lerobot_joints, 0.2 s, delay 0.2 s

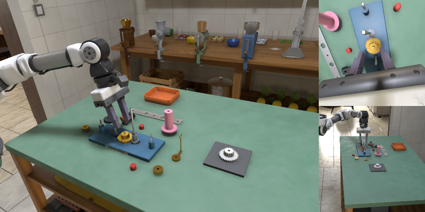R joints -48 97 71 126 69 87 19, 583 -152 81, -4 -24 -97, -98 18 -1, 39. Torso joints 567. Base. Camera 51 -495 458, 82 33 -47, 34 -94 -6
{"j1.pos": -48.1, "j2.pos": 96.8, "j3.pos": 71.4, "j4.pos": 126.4, "j5.pos": 69.0, "j6.pos": 87.5, "j7.pos": 19.0, "grip.pos": 35, "t1.pos": 567.2, "forward.pos": 0.0, "left.pos": 0.0, "turn_left.pos": 0.0}

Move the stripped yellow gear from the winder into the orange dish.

{"j1.pos": -48.1, "j2.pos": 95.2, "j3.pos": 73.7, "j4.pos": 128.2, "j5.pos": 71.3, "j6.pos": 85.3, "j7.pos": 17.7, "grip.pos": 35, "t1.pos": 567.3, "forward.pos": -0.1, "left.pos": 0.1, "turn_left.pos": 0.0}
